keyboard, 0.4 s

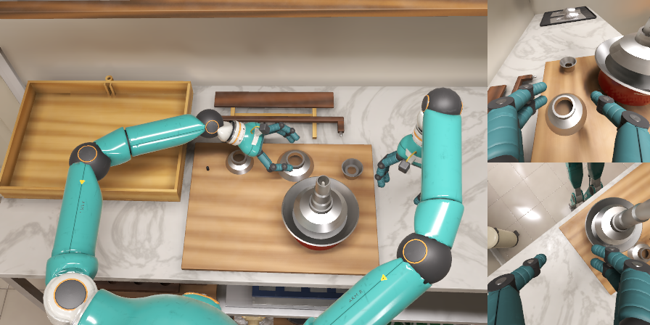R 272 1162 594, -21 94 -28, -79 0 61, 67, tips 0 -43 145, 12 42 146, -12 41 146. L 34 1311 788, 85 53 -7, -17 14 -98, 66, tips 0 42 146, 12 -41 146, -12 -41 147. Base. Camera 2282, -6 86 50, 100 7 0

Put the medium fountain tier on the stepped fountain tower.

L> d1 f10 w13
